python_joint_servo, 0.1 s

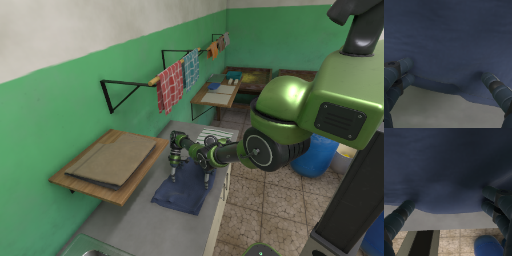R joints -29 17 79 40 -97 91, 475 74 947, 0 0 -100, 53 -85 0, 92, tips 0 -55 146, 12 54 147, -12 54 147. L joints -10 41 38 -30 -106 -50, 644 179 944, 0 0 -100, -53 85 0, 92, tips 0 55 146, 12 -54 147, -12 -54 147. Torso joints 782. Base. Camera -85 621 1838, 65 -52 -56, -65 -76 -5
right.servo_j([-0.501, 0.295, 1.373, 0.699, -1.684, 1.590])
right.gripper.move(0.092)
right.move_thumb(0.000, -0.055, 0.146)
right.move_index(0.012, 0.054, 0.147)
right.move_middle(-0.012, 0.054, 0.147)
left.servo_j([-0.170, 0.724, 0.666, -0.524, -1.857, -0.867])
left.gripper.move(0.092)
left.move_thumb(0.000, 0.055, 0.146)
left.move_index(0.012, -0.054, 0.147)
left.move_middle(-0.012, -0.054, 0.147)
torso.move(0.782)
base.move(0.000, 0.000, 0.000)

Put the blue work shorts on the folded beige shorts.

right.servo_j([-0.502, 0.293, 1.347, 0.702, -1.658, 1.569])
right.gripper.move(0.093)
left.servo_j([-0.168, 0.735, 0.621, -0.522, -1.827, -0.849])
left.gripper.move(0.093)
left.move_thumb(0.000, 0.056, 0.146)
left.move_index(0.012, -0.055, 0.147)
